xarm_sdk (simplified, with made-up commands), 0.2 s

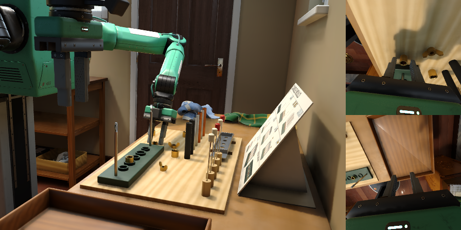R 485 -476 294, 0 0 -100, -6 -100 0, 34. L 429 113 38, -5 -33 -94, 99 -17 0, 34. Base. Camera 778 -922 387, -26 94 -22, 96 28 4
right.set_servo_cartesian([484.8, -476.2, 294.0, -179.8, -0.1, -3.3])
right.set_gripper_position(260)
left.set_servo_cartesian([429.1, 113.4, 37.9, 179.9, 19.7, 80.3])
left.set_gripper_position(265)
base.move(0.0, 0.0, 0.0)

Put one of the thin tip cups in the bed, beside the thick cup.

right.set_servo_cartesian([484.9, -476.1, 294.5, -179.8, -0.1, -3.3])
left.set_servo_cartesian([429.2, 113.9, 37.2, 179.9, 19.7, 80.3])
left.set_gripper_position(2)
